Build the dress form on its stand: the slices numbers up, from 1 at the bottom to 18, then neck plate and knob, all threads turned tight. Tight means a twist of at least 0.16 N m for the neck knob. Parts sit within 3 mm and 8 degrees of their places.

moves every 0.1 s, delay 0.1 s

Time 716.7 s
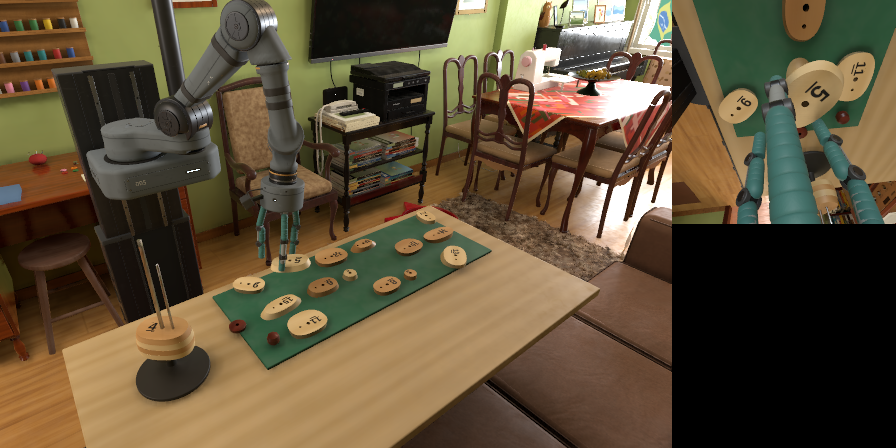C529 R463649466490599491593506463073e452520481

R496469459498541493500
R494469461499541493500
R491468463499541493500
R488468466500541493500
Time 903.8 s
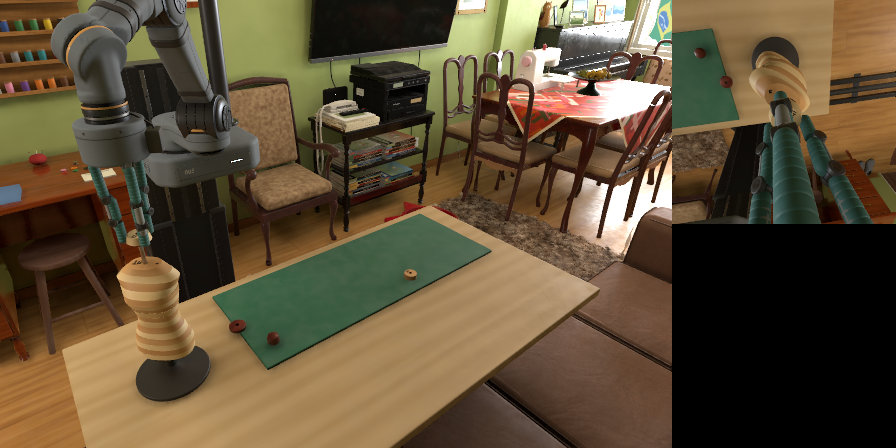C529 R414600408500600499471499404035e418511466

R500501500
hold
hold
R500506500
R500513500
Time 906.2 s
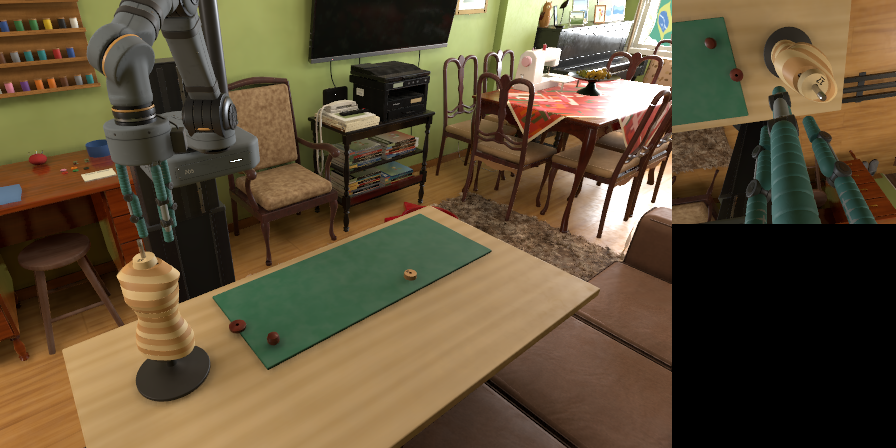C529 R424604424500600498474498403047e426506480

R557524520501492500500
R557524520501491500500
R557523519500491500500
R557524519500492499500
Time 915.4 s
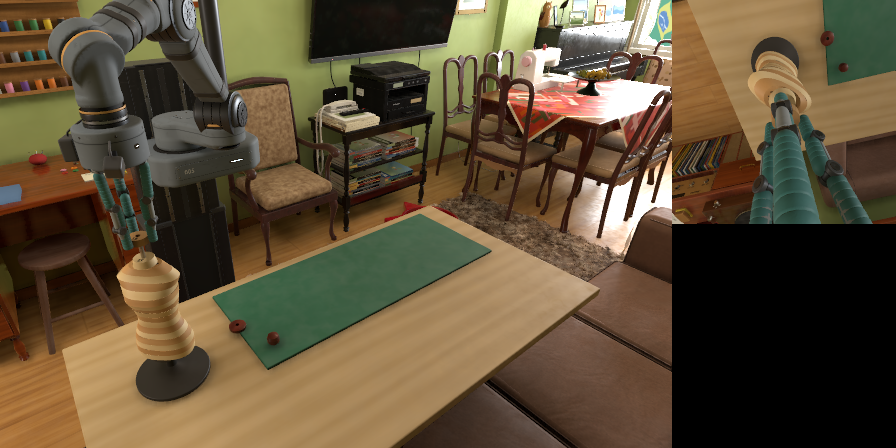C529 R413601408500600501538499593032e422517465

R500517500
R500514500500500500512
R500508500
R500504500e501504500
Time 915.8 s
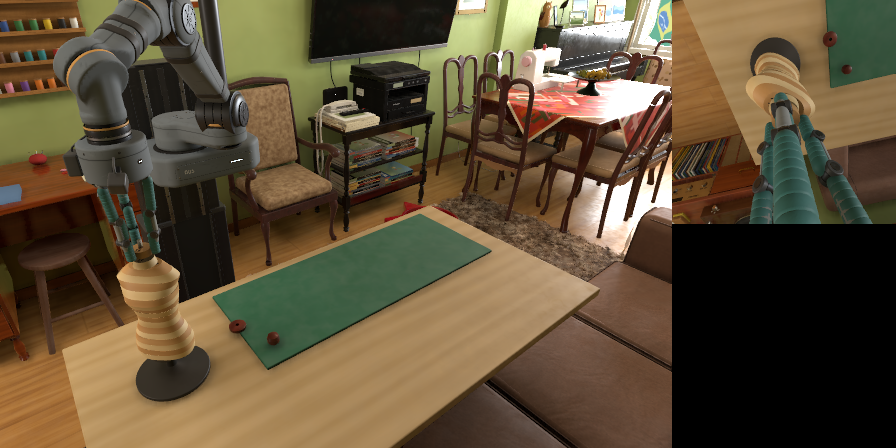C529 R413608408500600501538499593035e422519464

Re502505502
R500500500
hold
hold
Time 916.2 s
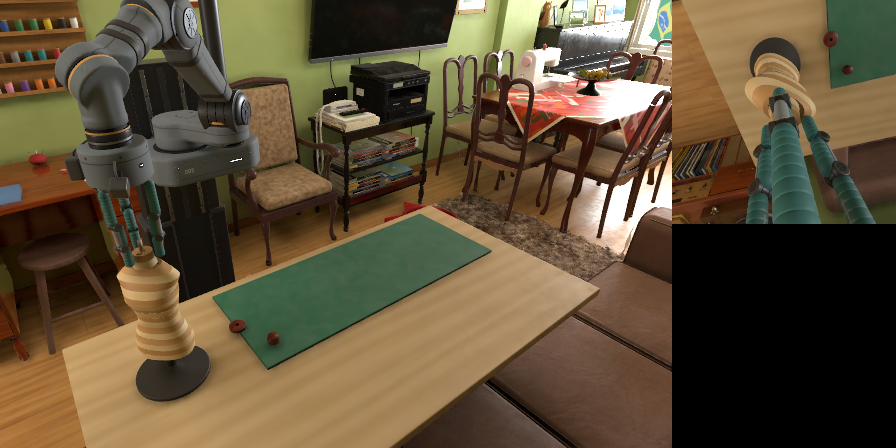C529 R413608408500600501538499593044e422521464

hold
hold
R501490500
R505482501
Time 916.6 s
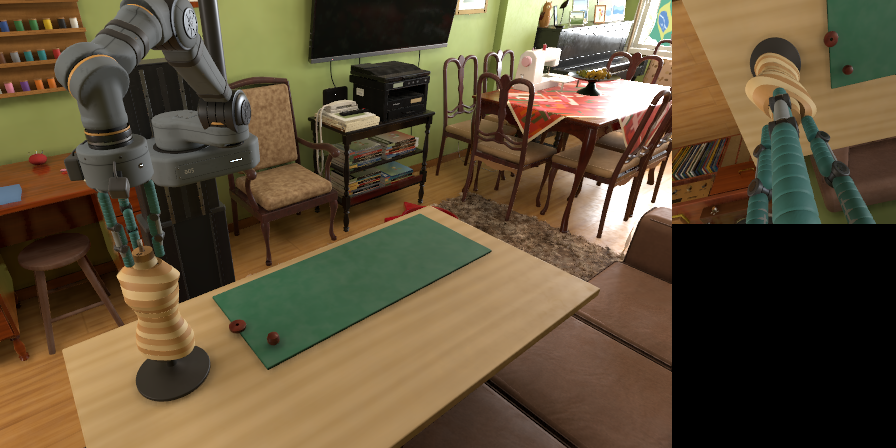C529 R413608408500600501538499593044e422520465

R521482502
R539486504
R552494507500499500500
R554504511500498500500
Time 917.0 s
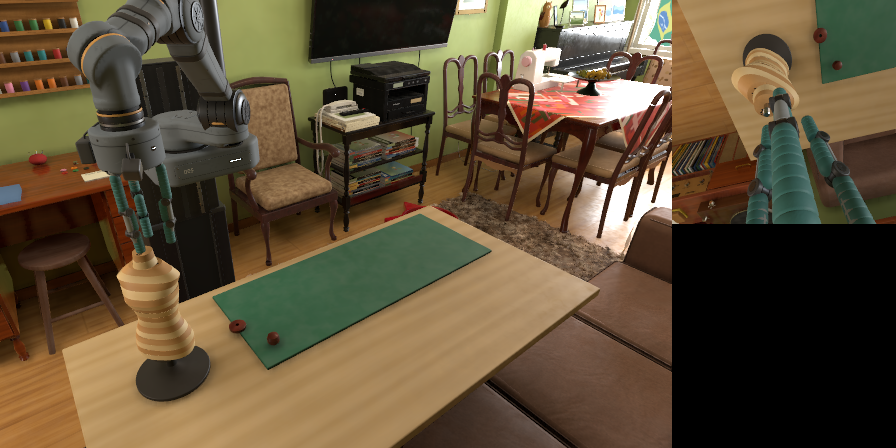C529 R425601410500600501538499593044e429518469

R538525517500497500500
R518545522500495500503
R506555524500494500503
R503556523499494500500
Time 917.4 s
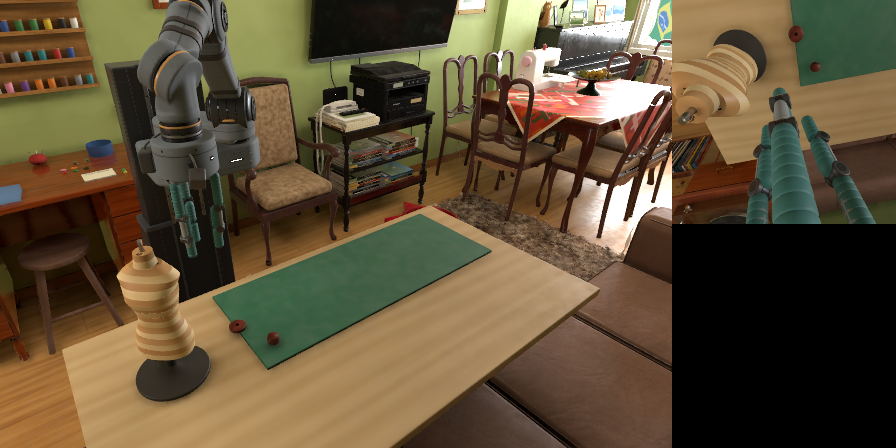C529 R439614419500600501532499595046e436520474

R503556523499494500500
R503556524500494500500
R503556524500495500500
R503556523499495500500
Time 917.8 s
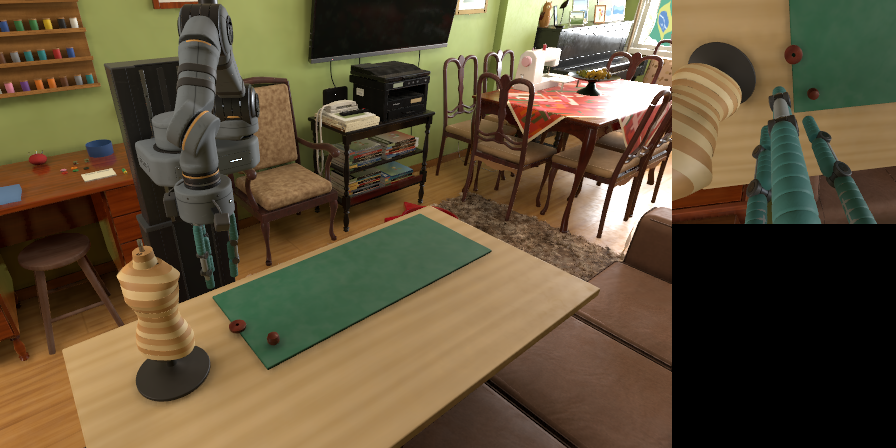C529 R440639429500600501523499597047e437528473

R503554523499494500500
R503551521499495500500e501529495
R502544515499496500500e501528495
R501535509
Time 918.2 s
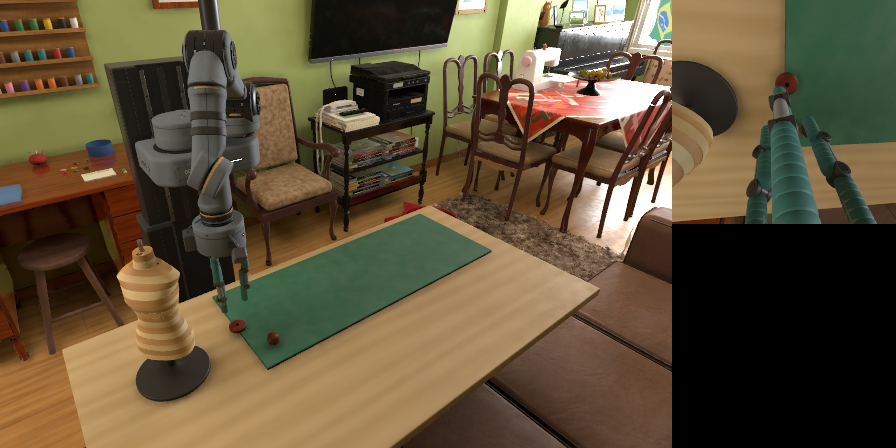C529 R440663439500600500516500599047e438541470

R500526504500499500500
R500519502
R500510501
R501503500
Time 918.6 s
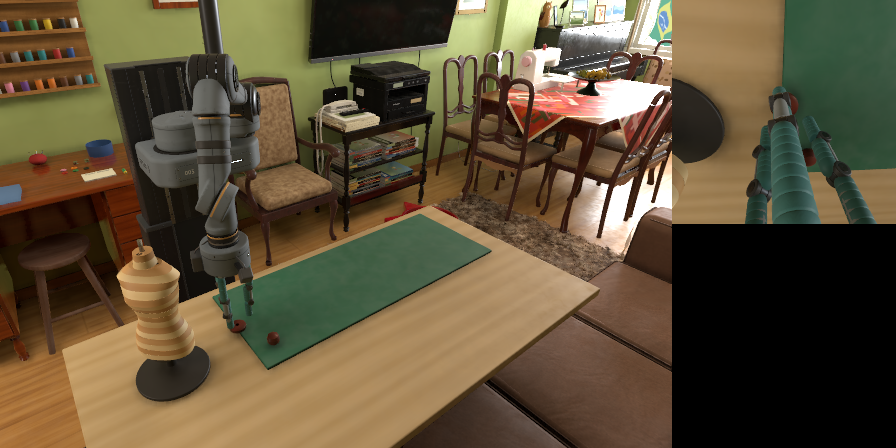C529 R440674441500600501514499599047e438547467

hold
hold
R500506500
R500512500
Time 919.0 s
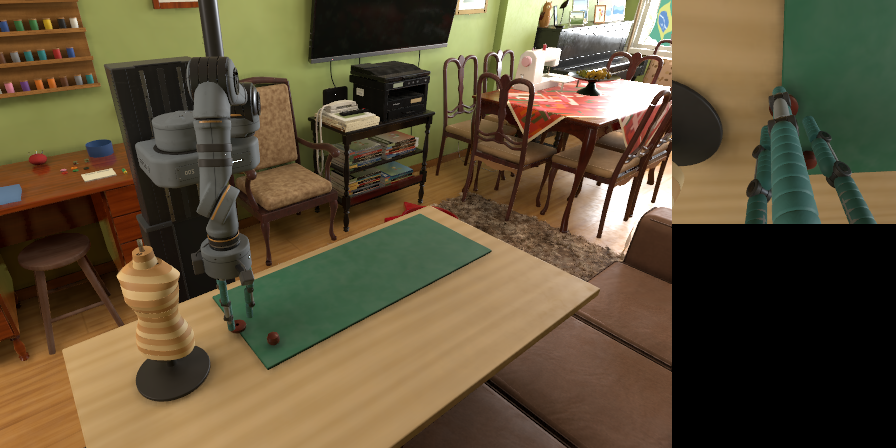C529 R441674440500600500514500599047e439548467

R500514500
R500512500500500500482
R500507500
R500503500
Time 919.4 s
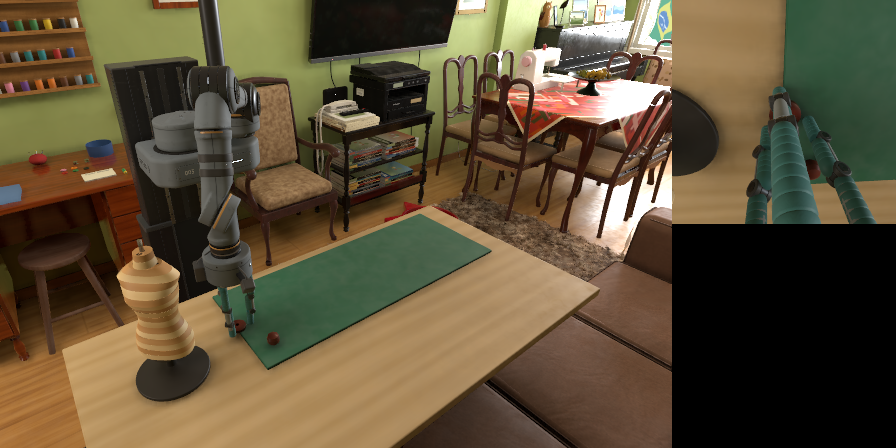C529 R441680441500600501514499599042e439552465

hold
hold
hold
hold
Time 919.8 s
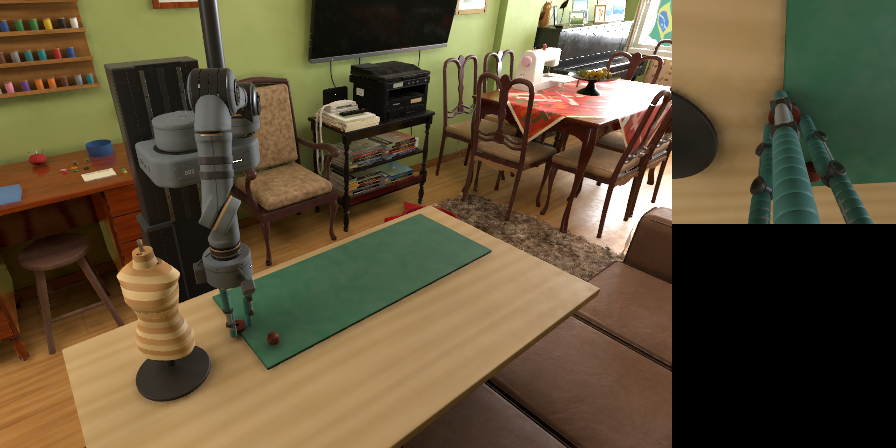C529 R441680441500600500514500599037e439552465

R500500500500500500490
hold
R500499500
R500496500
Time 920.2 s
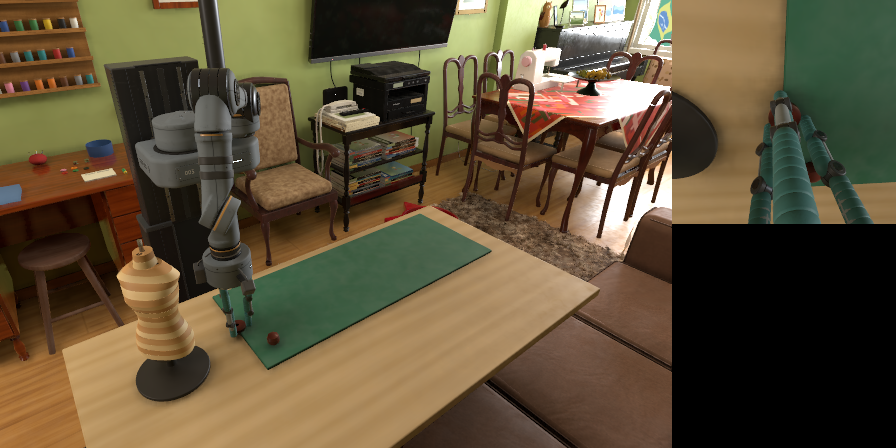C529 R441680441500600500514500599036e439552465

R500487500
R500479500
R500476501
R500479500
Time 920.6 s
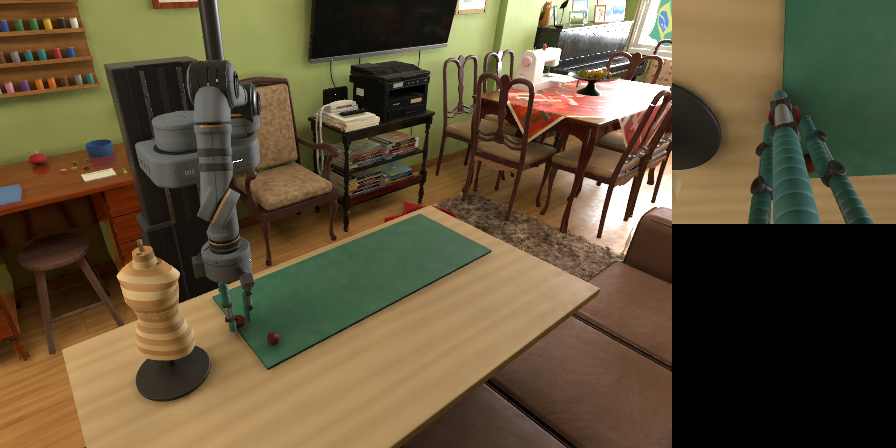C529 R441673441500600500514500599036e438545468

R500488500
hold
hold
hold
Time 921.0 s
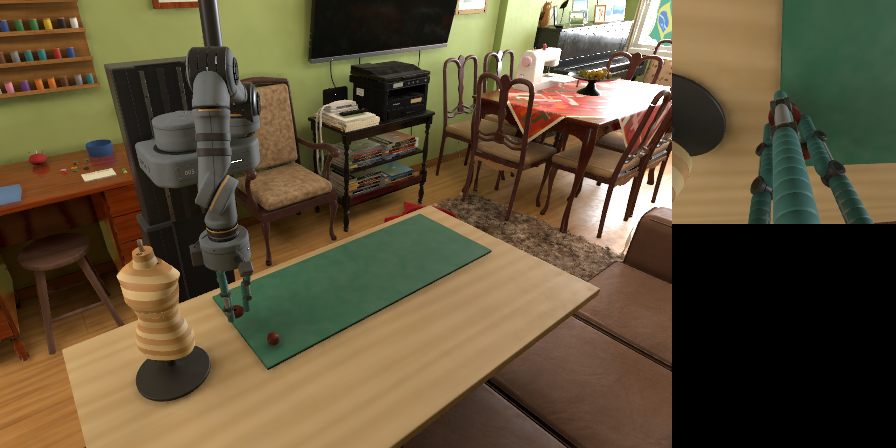C529 R441669441500600500514500599036e438543469

hold
R498490498499495500500
R495478495500489500500
R492465493500483500500e494477512
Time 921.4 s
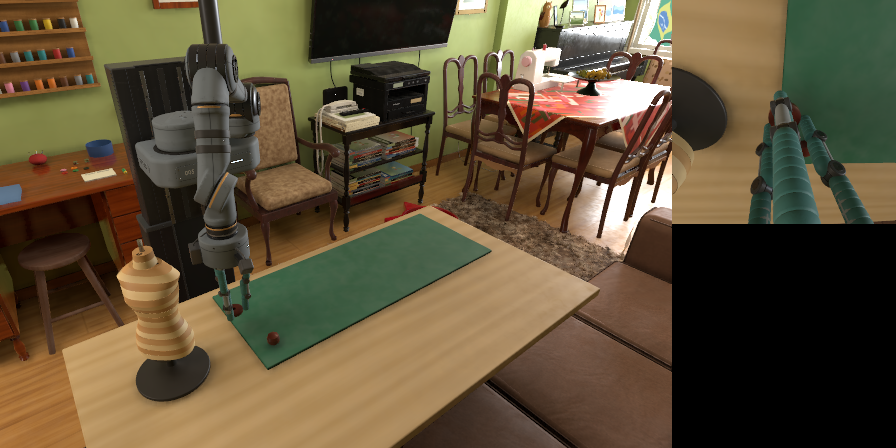C529 R440664439500600500506500600036e438539470

R491455491500478500500
R489446489501473501500
R488442488501471501500
R488440486501470500500
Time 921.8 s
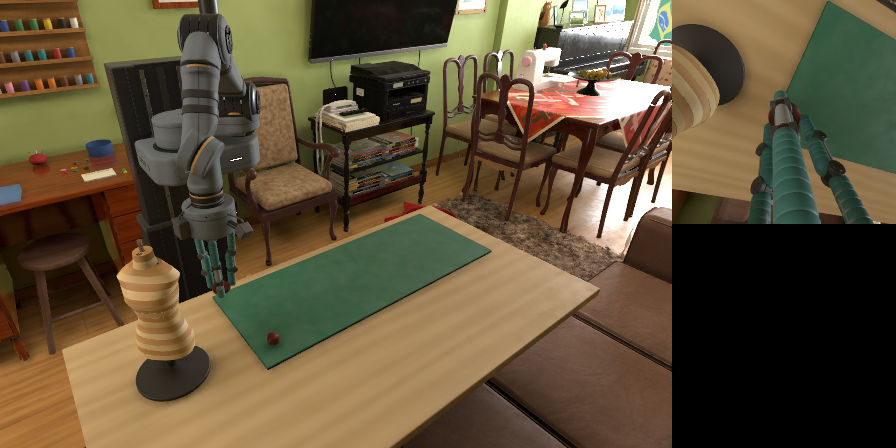C529 R435641434499600499468501595036e435525477

R488440487501470500500
R487439487501470501500
R487440487501470501500
R487440486501469501500
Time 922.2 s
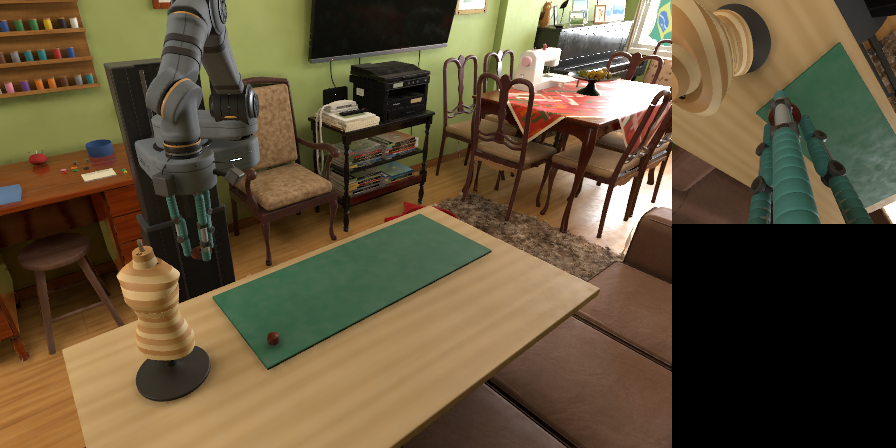C529 R430614429499600498429500570036e432514482

R485443483501469501500
R477456475502468501500
R469471466502468500500e481506469
R467488464501473500500
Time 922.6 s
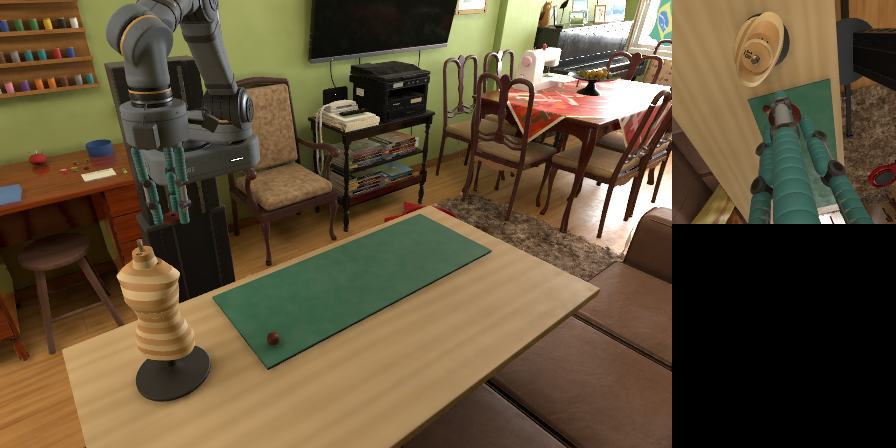C529 R421594418498600499404499529036e427511477

R472500470500480500500
R483508482500488500500
R492511492499494500500
R498508497
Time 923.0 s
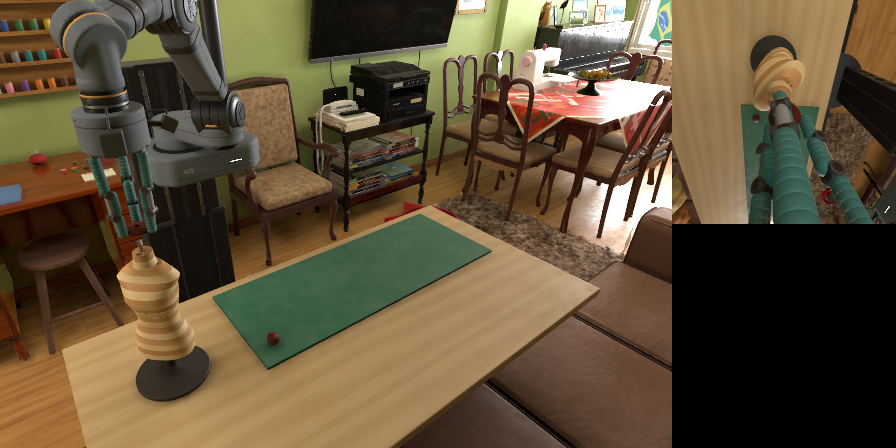C529 R413596409499600500400499509036e422514467

hold
hold
hold
hold
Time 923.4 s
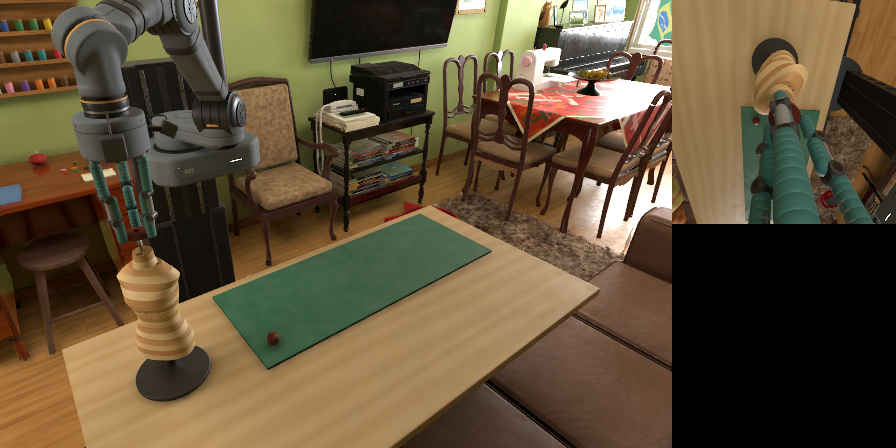C529 R413597408499600499400499508036e422515467

R500504500501500500500
R500507500
R500508499
R500507500
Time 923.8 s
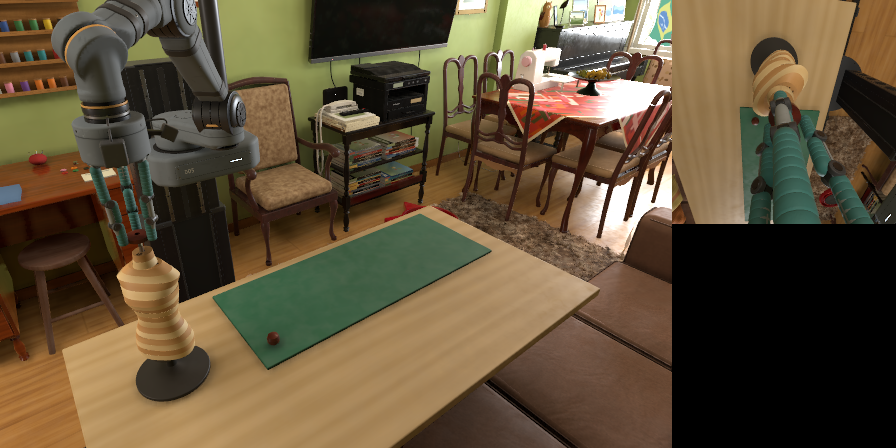C529 R413600408499600500400499508036e422515466

R500504500
hold
hold
R500505500
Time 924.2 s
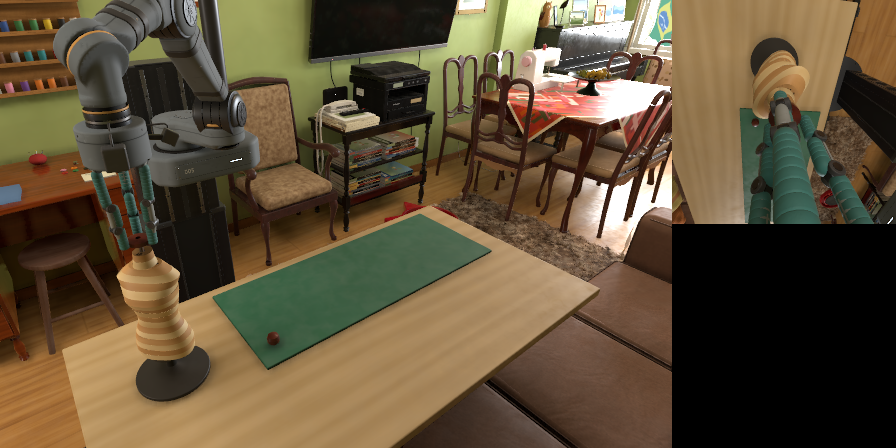C529 R413601408499600500400499508036e422516466

R500509500
R500509500
R500507500500500500513
R500505500
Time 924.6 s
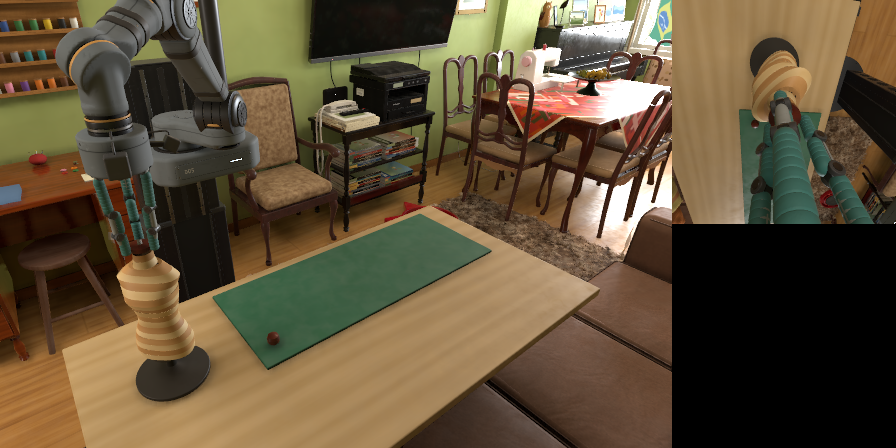C529 R413604408499600500400499508037e422517465

R500503500
hold
hold
hold
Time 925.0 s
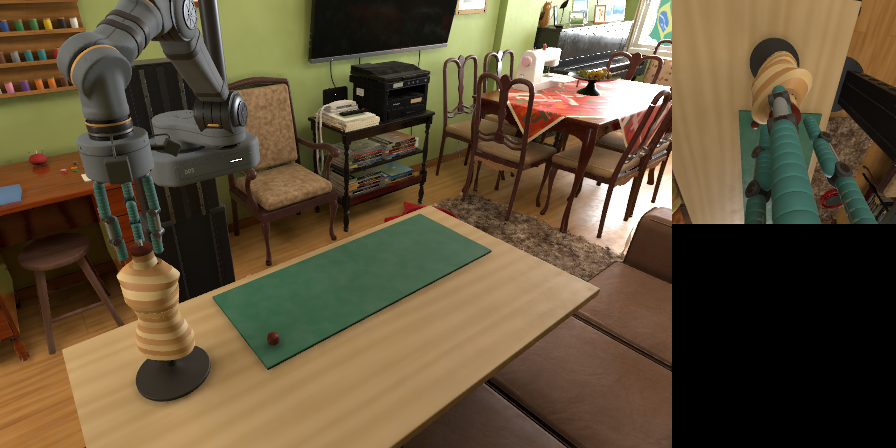C529 R413605408499600500400499508049e422517465

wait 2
R501490500
R506480499
R525479498500499500500
R544488497500497500497
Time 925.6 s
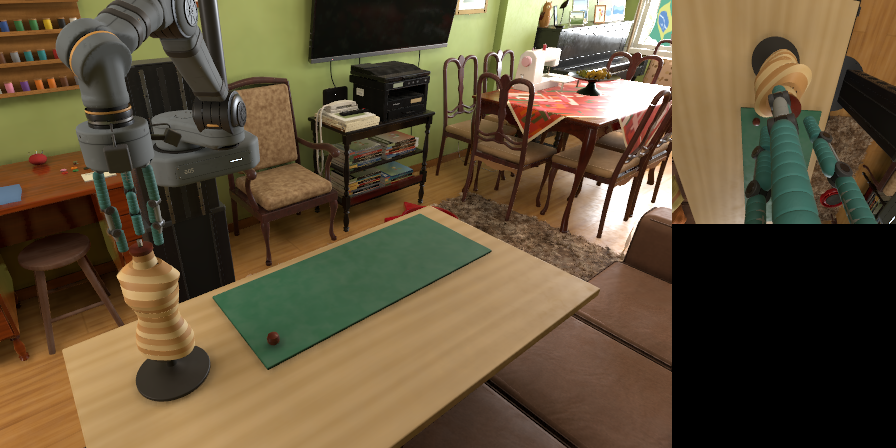C529 R418598408499600500400499508049e424515467

R549513502501491500500
R544538510501485500496
R536551515500482500500
R532555517499481499500
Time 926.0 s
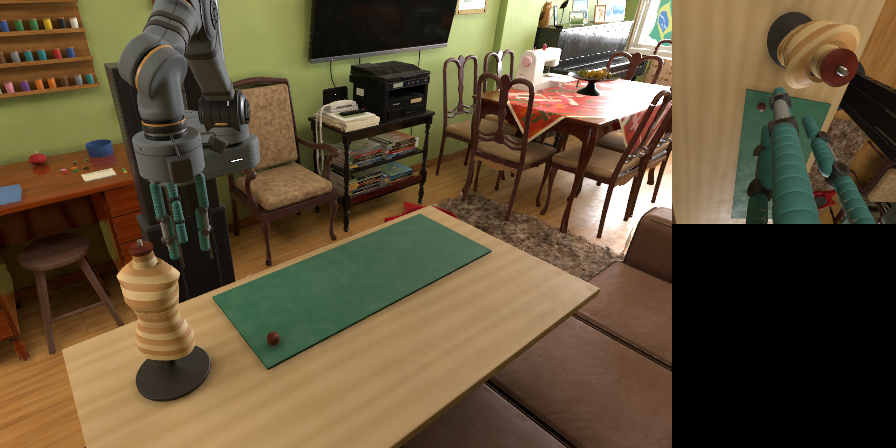C529 R437611412498600501401498488045e434518468

R531557517500480499500e519520501
R530557516500480499496
R530557516499480499500
R530556517499480499500
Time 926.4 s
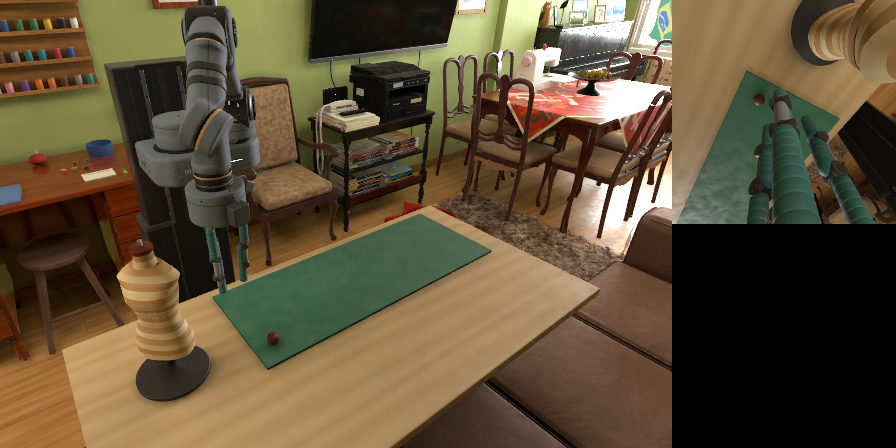C529 R450636420499600501409500459041e442528467

R530555517500481500500
R528554515499482500497
R522548511499486499500
R515540508499490499500
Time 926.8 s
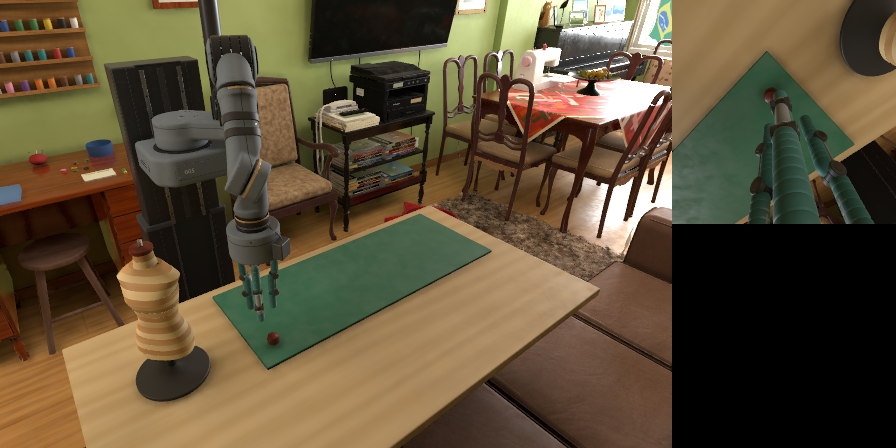C529 R462660427499600501422500437038e451540464

R507530504499495499500
R503522502500498499500
R501512500
hold
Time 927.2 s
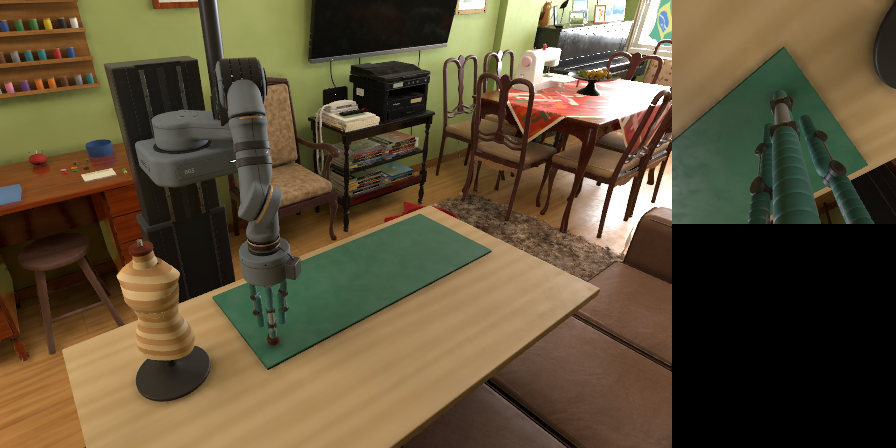C529 R464670429500600501426500433038e454548461

hold
hold
R499506500
R499512500
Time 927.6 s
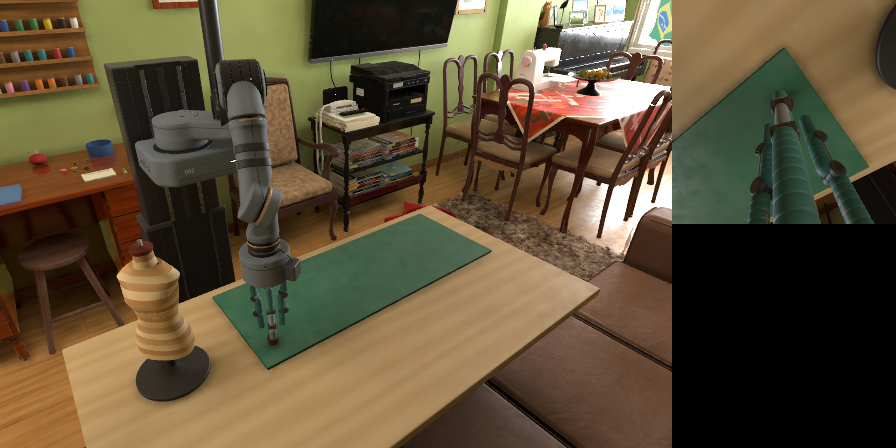C529 R464671429500600500425500433038e453548461

R499514500
R500513500
R500513501
R500511500499500500484
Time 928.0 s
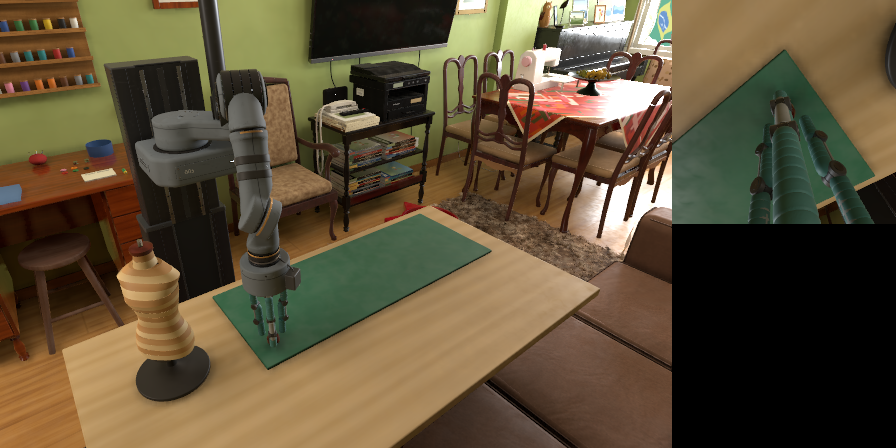C529 R463677429500600500425500433038e454553459

R500507500
R500503499
R500501500
hold
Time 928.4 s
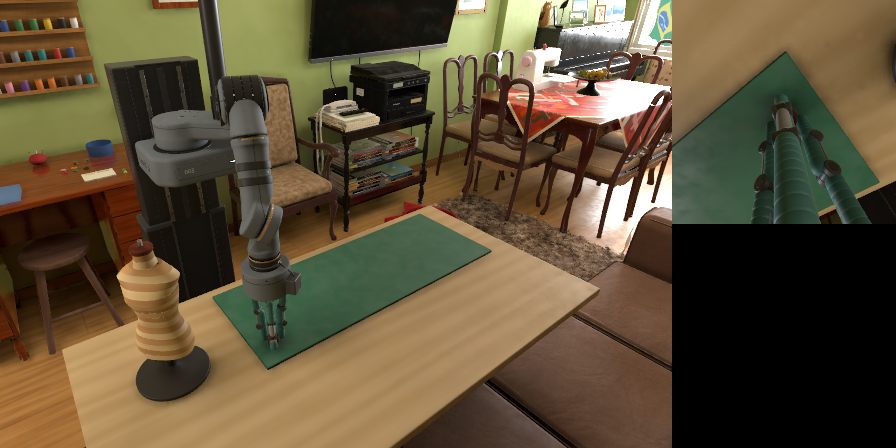C529 R463679429500600500425500433027e454554458

hold
R500501500501500500494
hold
R500501500500500500500
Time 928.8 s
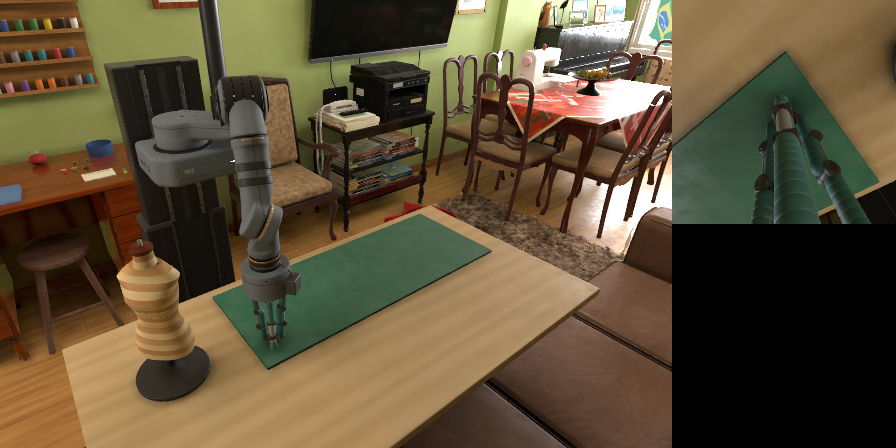C529 R463679429500600501425500433027e454554458

R500500500
R500496500
R500487500
R500479500e498484510
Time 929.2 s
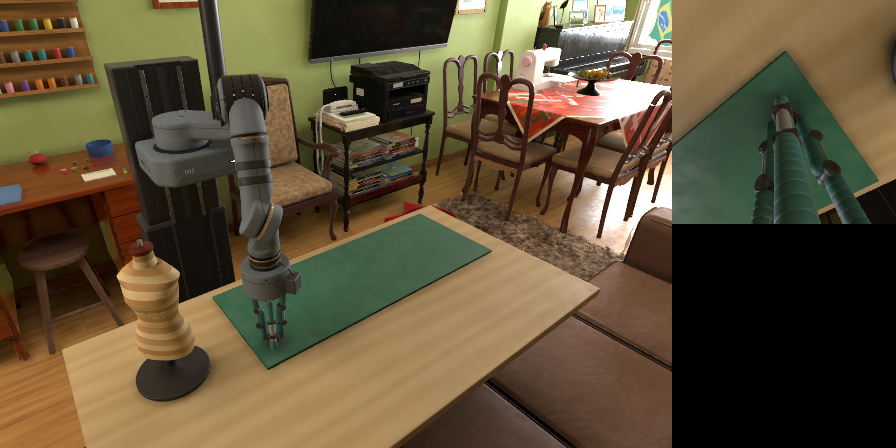C529 R463676429500600500425500433027e454552459

R500476501
R500478501
R500487499
hold
